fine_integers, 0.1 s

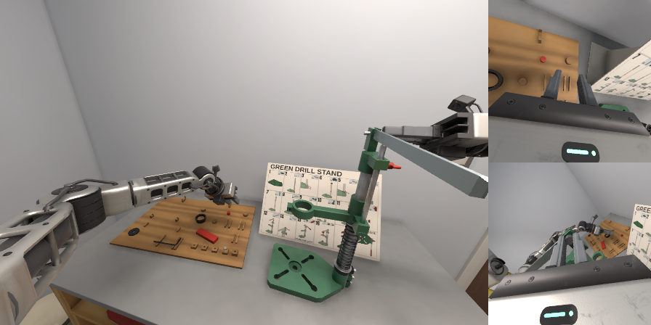R 565 -114 450, -5 100 0, 87 5 -49, 15. L 644 301 128, 62 -18 -76, 4 -97 26, 31. Base. Head 22 20. Camera 126 36 512, 87 36 -34, 38 -92 0
56464,-11411,45035,-13793,-8529,-7794,1462,64406,30109,12770,27443,1823,9520,3143,0,0,0,3913,3513

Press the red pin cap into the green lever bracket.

56483,-11417,45008,-13799,-8533,-7787,509,66563,33228,9220,28959,1252,9448,3143,0,3,4,3909,3513
